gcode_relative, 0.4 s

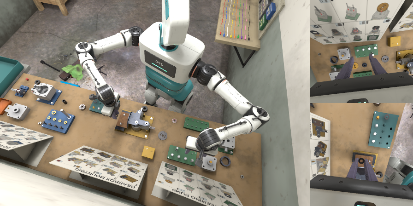R 460 -87 147, 0 -1 -100, -94 -35 0, 23. L 400 400 213, 0 0 -100, 35 -94 0, 60. Base. Camera 674 333 1090, -39 -26 -88, -59 81 2

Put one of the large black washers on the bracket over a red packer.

T1 G91 G1 X3.8 Y24.1 Z-32.5 A0.0 B0.0 C0.0 S20.9
